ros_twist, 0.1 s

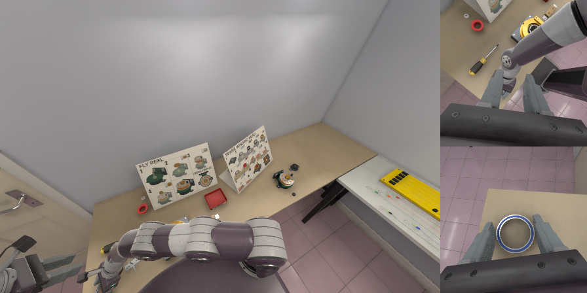R 267 396 26, -18 64 -75, 96 27 0, 64. L 275 319 341, 24 -44 -87, -87 -50 1, 35. Base. Camera 15 -34 886, 65 -33 -69, -45 -89 0

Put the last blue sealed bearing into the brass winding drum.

right_twist: {linear: {x: 0.018, y: -0.097, z: 0.113}, angular: {x: -0.02, y: 0.02, z: -0.10}}
right_gripper: {position: 0.054}
left_twist: {linear: {x: 0.000, y: 0.000, z: 0.000}, angular: {x: 0.00, y: 0.00, z: 0.00}}
left_gripper: {position: 0.035}
cmd_vel: {linear: {x: 0.000, y: 0.000}, angular: {z: 0.00}}
